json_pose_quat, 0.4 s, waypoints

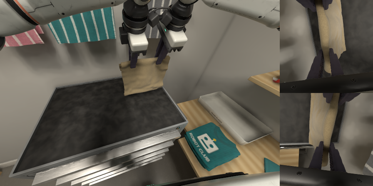R 563 -157 1170, 44 6 -89, 88 14 45, 17. L 546 -32 1170, 44 6 -90, -89 -13 -44, 17. Base. Head -8 45. Camera 151 -12 1373, 70 -10 -71, -14 -99 0
{"right": {"position": [0.563, -0.157, 1.170], "rotation": [0.153, 0.634, 0.738, 0.172], "gripper": 0.017}, "left": {"position": [0.546, -0.032, 1.170], "rotation": [0.172, -0.738, 0.636, -0.150], "gripper": 0.017}, "base": [0.000, 0.000, 0.000], "head": [-0.139, 0.787]}

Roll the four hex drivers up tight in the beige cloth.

{"right": {"position": [0.528, -0.162, 1.141], "rotation": [0.122, 0.641, 0.745, 0.138], "gripper": 0.012}, "left": {"position": [0.512, -0.038, 1.140], "rotation": [0.137, -0.745, 0.643, -0.116], "gripper": 0.012}, "head": [-0.139, 0.784]}
